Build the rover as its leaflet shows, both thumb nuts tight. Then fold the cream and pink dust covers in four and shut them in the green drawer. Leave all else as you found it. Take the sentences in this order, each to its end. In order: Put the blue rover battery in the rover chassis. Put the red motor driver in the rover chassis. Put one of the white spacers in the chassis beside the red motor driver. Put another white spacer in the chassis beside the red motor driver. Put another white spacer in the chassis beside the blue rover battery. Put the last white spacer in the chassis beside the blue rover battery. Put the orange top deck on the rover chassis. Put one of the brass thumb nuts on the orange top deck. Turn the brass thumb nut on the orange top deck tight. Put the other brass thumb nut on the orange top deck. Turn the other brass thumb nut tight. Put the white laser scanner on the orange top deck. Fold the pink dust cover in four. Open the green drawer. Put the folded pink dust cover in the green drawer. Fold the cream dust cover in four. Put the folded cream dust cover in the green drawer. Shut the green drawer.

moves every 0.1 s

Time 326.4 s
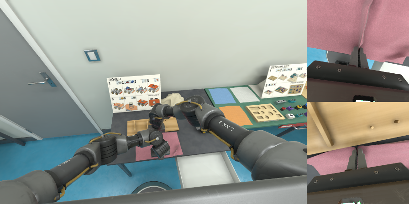C550 R502705344500600500599499513004e540594320 L507705310501599514599497513003e446618290 E495550

R500483501 L500483500501500494500
R499479500 L500480500501500493500
R500478499 L500479500501500492500
R500477500 L500478500501500492500e477498504
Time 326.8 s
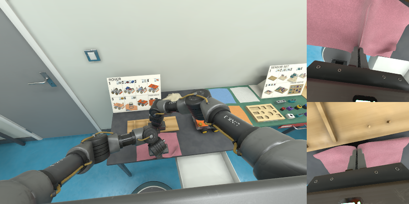C550 R503697344501600500599499513002e545589324 L507697310511598516598487513003e438619291 E495550

R500478500 L500478500501500492500e477497504
R500478500 L500478500501500492500
R500478500 L500478500501500492500
R500477500 L500478500501501492500
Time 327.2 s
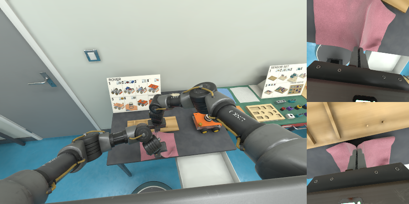C550 R502688344500600500599500513002e548582328 L507687310522596517596475513003e430618292 E495550

R501477500499501500500 L499478499501501492500
R501478500 L499478500500501493500
R500478500500502500500 L499478500500502494500
R501478500500502500500 L500477500500502494500e486494505
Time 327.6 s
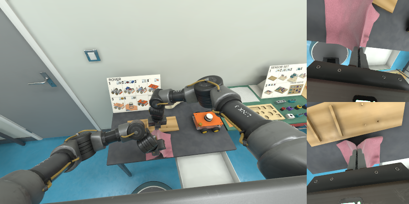C550 R503678344500600500599500511002e551576330 L507678310532593517594466510003e423617292 E495550

R501478500500502500500 L499478500501502494500
R502478500500502500500 L499478500501502494500
R501478500500502500500 L498478499500502494500
R501477500500502500500 L499477500500502494500
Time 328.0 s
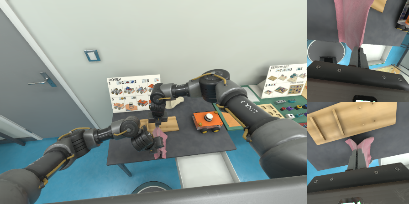C550 R503669344500600500600500508002e555571332 L506669310540590517591458508003e417615294 E495550

R501478500499502500500 L499478500500502494500
R501479500 L499479500501502494500
R501481500500502500500 L499481499501502494500
R501486499 L499486500500501496500
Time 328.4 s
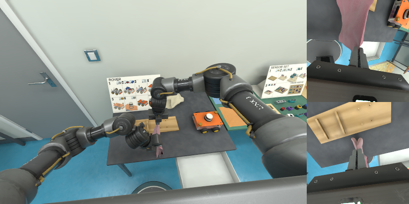C550 R504661344500600500600500506002e557565334 L505661310548586517587451505003e413613294 E495550

R501490500 L500491500500501497500
L501495500
hold
R500500500 L500500500
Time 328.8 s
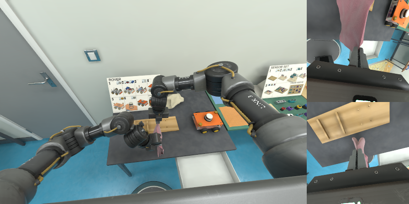C550 R504659344500600500600500506002e557564334 L506659310549585517586450504003e411613294 E495550

hold
hold
hold
hold
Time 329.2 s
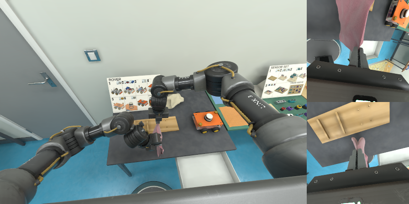C550 R504659344500600500600500506002e557564334 L506659310549585517586450504003e411613294 E495550

hold
hold
hold
hold
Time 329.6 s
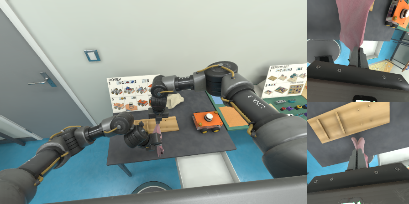C550 R504659344500600500600500506002e557564334 L505659310549585517586450504003e411613294 E495550

hold
hold
hold
hold
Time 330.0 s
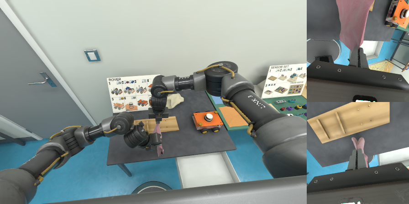C550 R504659344500600500600500506002e557564334 L505659310549585517586450504003e411613294 E495550

hold
hold
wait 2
R502500501500502500500 L500499502500501501500
R504499503500504500500 L500499504500504502500
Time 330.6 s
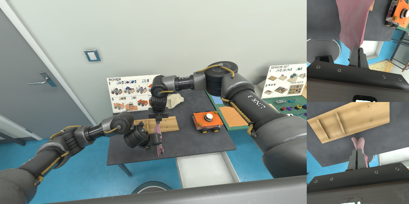C550 R504659344500600500600500505002e558564334 L506659310549586516586450504003e412613295 E495550

R508499506500507500500 L500499507501507504500e506487514
R511499508500510500500 L500498510502509506500e507479521
R513498510500511500500 L500498513502511507500e509472526
R514498510500512500500 L500498514501512507500e510470526
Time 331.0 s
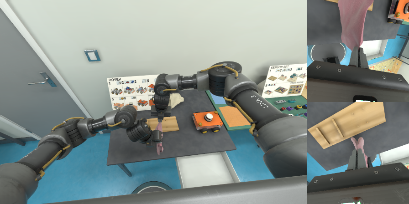C550 R508658347500600500600500492002e561564334 L505658314544589513590457492003e414605302 E495550

R513498510500512500500 L499498514501512507500e511469524
R513498510500512500500 L499497513502512507500e513473520
R513498510500512500500 L499497513502513507500e514473518
R514498510500513499500 L499498513502513508500e516472518
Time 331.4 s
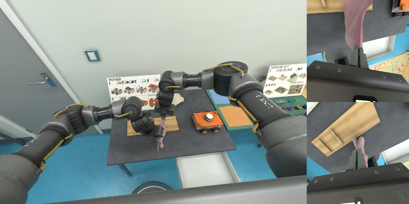C550 R514658352500600500597500475002e566564334 L505657320537593507591466475003e419593311 E495550

R514498510500513499500 L499498514502512508500e517474516
R514498510500512500500 L500498513502512507500e517475514
R513498510500512500500 L500497513502512507500e517473513
R512498509500511500500 L499497512502511507500e517477510
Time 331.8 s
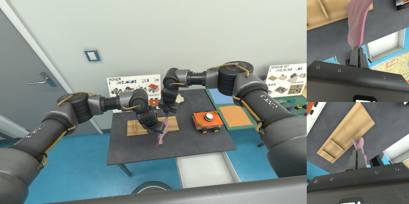C550 R519657356500600500591500458002e569563334 L505657325528596505588477459003e426582317 E495550

R509499506500508500500 L499498509501508505500
R506499504500505500500 L499499506501505503500
hold
L499500500500501501500
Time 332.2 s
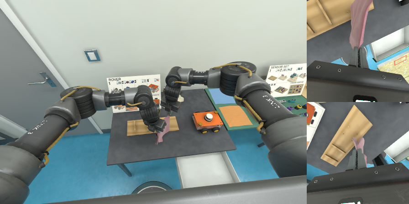C550 R522656358500600499587500451002e571563333 L505656328523597504585482451003e430578319 E495550

hold
L500500500
hold
B499500498
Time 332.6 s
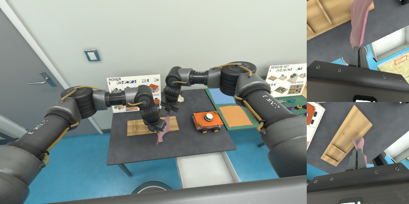C550 R522656358500600500587500451002e571563334 L505656328522597503585482451003e430578319 E495550

R500500500500501500500 B499500491
B499500480
R502500500 B498500470
R503500500 L503500500 B496500461
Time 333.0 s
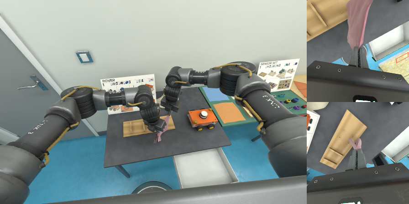C550 R522656358501600499587499450002e572563333 L505656328523597503585482451003e431578319 E495550

B496500452
B496500444
R501499499 B495500437
B494500431
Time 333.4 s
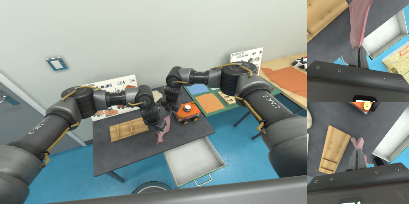C550 R523656358500600499587499450002e569563335 L505656328522597503585482451003e428578317 E495550

L501499499 B494500427
B493500422
B493500422
B493500420
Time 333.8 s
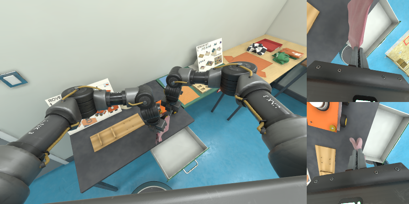C550 R523656358500600499587500450002e568563336 L505656328522597503585482451003e427578317 E495550

B494500420
B494500422
B494500426
B494500432
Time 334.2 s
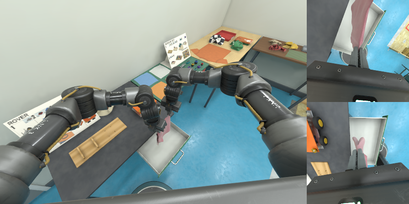C550 R523656358500600499587500450002e568563335 L505656328522597503585482451003e428578317 E495550

B494500437
B495500444
B496500452
L498500500 B497500461
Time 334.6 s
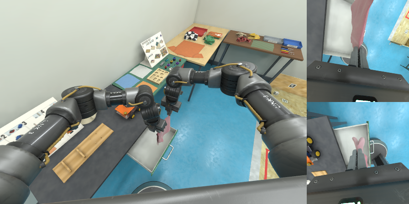C550 R522656358500600500587500450002e570563335 L505656328522597503585482451003e429578318 E495550

B497500470
R498500501 B498500480
B499500491
R498500500 L498500500
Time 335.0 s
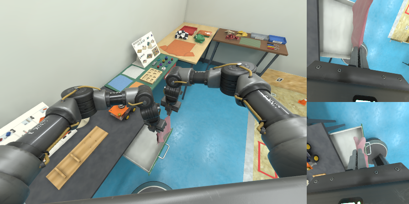C550 R522656358500600500587500450002e571563334 L505656328522597503585482451003e430578319 E495550

R498500500 L498500500
hold
hold
hold
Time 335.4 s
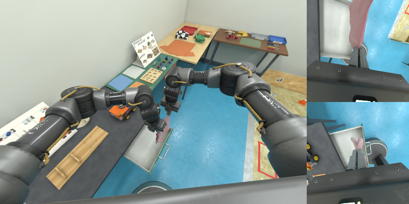C550 R522656358500600499587499450002e571563333 L505656328522597503585482451003e430578319 E495550

hold
E496509
E488528
E481546
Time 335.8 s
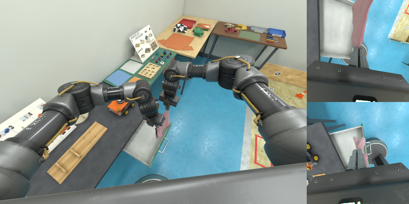C554 R519655360500600500588500453002e568562337 L502655329522597504587482454003e428577318 E493554

E480548
E486533
hold
hold
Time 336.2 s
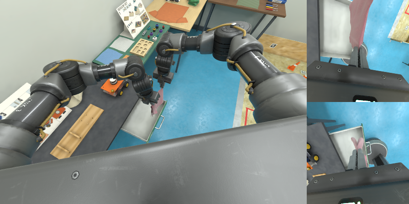C562 R511653364500600500591500458002e562560344 L496652332522597505589482459003e423575317 E490562

hold
hold
hold
hold
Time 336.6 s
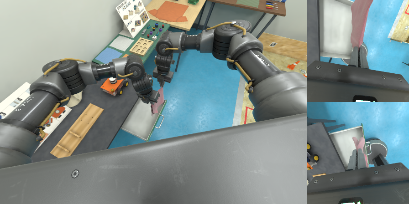C562 R510653364500600500591500458002e562560344 L496652333522597505589482459003e423574316 E490562

hold
hold
hold
R500501500 L500501500
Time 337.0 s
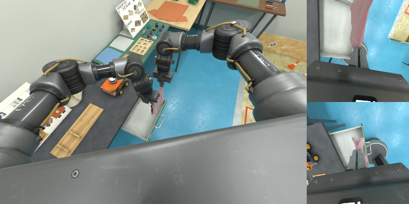C562 R510653364500600500591500458002e562560344 L496652333522597505589482459003e423574317 E490562

R500506500e500506500 L500506500e500506500
R500514500e500515500 L500514499e500515500
R500522500e500522500 L500522499e500522500
R500527500e499526500 L500527500e500526499
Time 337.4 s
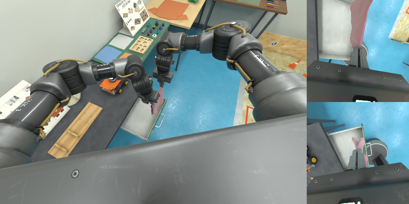C562 R510653364500600500591499458002e561559344 L496653332522597505589482459003e423574317 E490562

R500528500e499526499 L500528501e500526499
R500524500e500523500 L500524500e500523499
R500520500e500520500 L500520500e500520500
R500517499e500519500 L500517499e500519501
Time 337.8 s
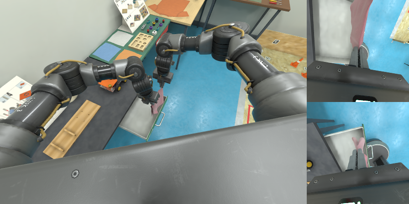C562 R510654364500600500591499458002e561560344 L496654333522597505589482459003e423575316 E490562

R500511500e501514501 L500511500e499514502
hold
R500500500
hold
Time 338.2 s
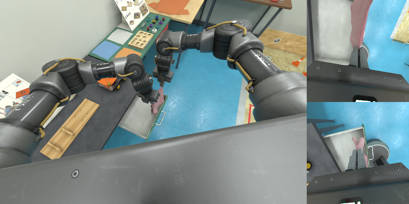C562 R510652364500600500591500458002e562559344 L496652333522597505589482459003e423574316 E490562

hold
hold
hold
R499502501 L499502501501500501500
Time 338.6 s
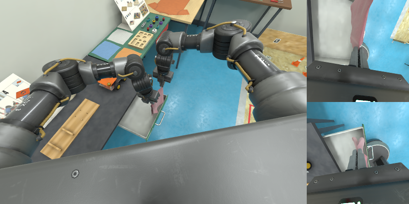C562 R510652364500600500591500458002e562559344 L496652333522597505589482459003e423574317 E490562

R499504502 L499505502502500503500e507493503
R498508504 L498508503503500506500e515488505
R498511506 L498511505504500508500e520491504
R498513506 L498514506504500509500
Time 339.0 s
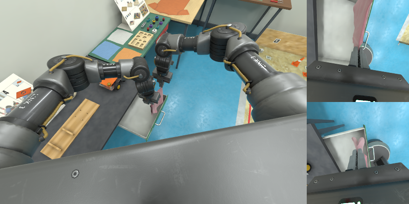C562 R510656366500600499591499458002e559561344 L495656334513599510591492459003e428571318 E490562

R499514505 L500514505503500508500
R502514502 L502513502502500506500
R506513499 L505513499502500503500
R508513497 L508513496
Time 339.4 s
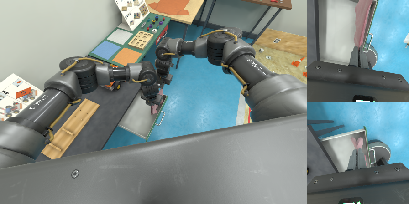C562 R511662367500600499591499458002e558565343 L496662335506599513591499459003e435573317 E490562

R509513496 L509513495
R509513495 L509513496500501501500
R508513496501500501500 L508513496
R504513498 L505513497
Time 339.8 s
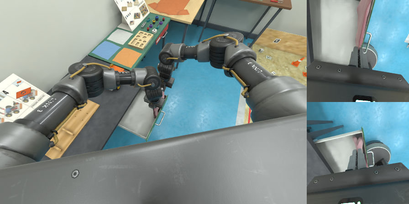C562 R514667365500600500591500458002e562568342 L500667333506599513591500458003e440577316 E490562

R500513500501500501500 L499512500501500501500
R494512502501500502500 L494512502501500502500
R491511504501500503500 L491512504501500502500
R489511505501500503500 L489511505502500503500
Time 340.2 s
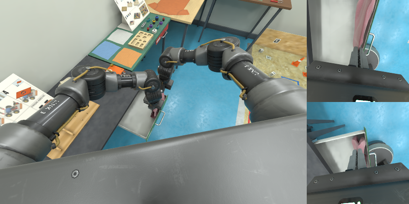C562 R512672366497600501591503458002e561572341 L498673334503599514591503458003e441580315 E490562

R489511505502500503500 L488511505502500503500
R488511505502500503500 L488511505501500503500
R489511505 L489511505501500503500
R489511504501501502500 L489511504501500503500
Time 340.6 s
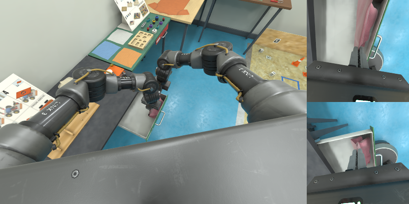C562 R507677368493600503591507459002e557575340 L493677337499599516591508458003e440582314 E490562

R490510504502500503500 L490510504501500502500
R493507503 L492507504501500502500
R495505502 L495505502
L498502500501500501500
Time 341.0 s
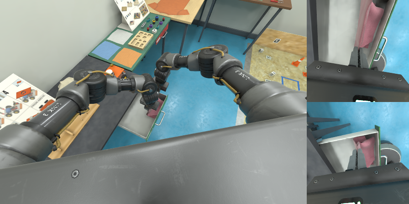C562 R504680369491600504591510459002e554578339 L490680338496599517590510458003e440583313 E490562

L499501500
hold
hold
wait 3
R498501501500500501500 L498501501
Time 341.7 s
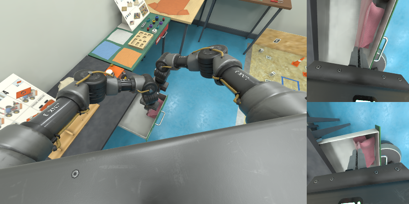C562 R504680369491599504591510459002e554578339 L490680338496598517590511459003e440583313 E490562

R496503502501500502500 L496503502500500501500
R493506503501501503500 L493506503501500502500
R491509504501501503500 L491508504502500503500
R489510505502500503500 L490510504502500504500
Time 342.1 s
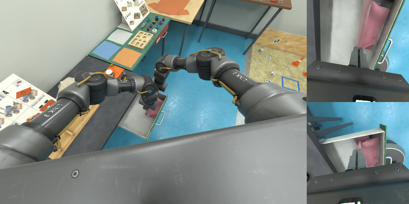C562 R501683371487599505590514458002e552580338 L487683339493598519590514459003e440584313 E490562

R489511505502500503500 L489510505502500504500
R488510505502500504500 L488510505502500504500
R489510505502500504500 L488510506502500504500
R489511505502500504500 L489511505502500504500
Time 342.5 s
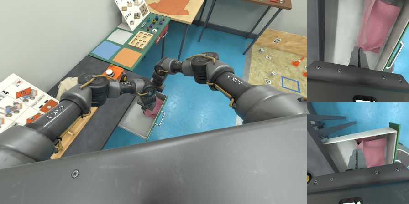C562 R497687373482598508589520459002e549583336 L482687342488597521589520459003e441586311 E490562

R488511505502500504500 L489511505502500504500
R488511506502500504500 L489511505502500503500
R488511505502500504500 L488510505502500503500
R489510506502500504500 L488510505502500504500
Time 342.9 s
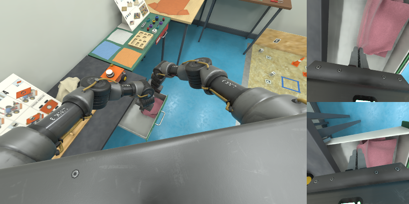C562 R492692375477597510588525460002e544588333 L477692344483596523588526460003e442589310 E490562

R488510505502500504500 L489510505502500504500
R489511505502501504500 L489510505502500504500
R488510506503501504500 L488510505502500504500
R489511506502500504500 L488511506502500504500
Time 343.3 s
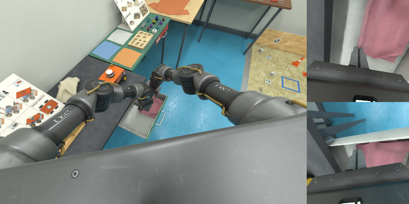C562 R487696377471595513586531460002e537592329 L472696346478594526587531461003e444592308 E490562

R489512506502500503500e468513479 L489511506501500504500
R491513506503502503500e470516477 L489510505501500504500
R490508506503501503500e479516478 L490508504502500503500e500509494
R490505504502499503500e492511487 L492507503502500502500
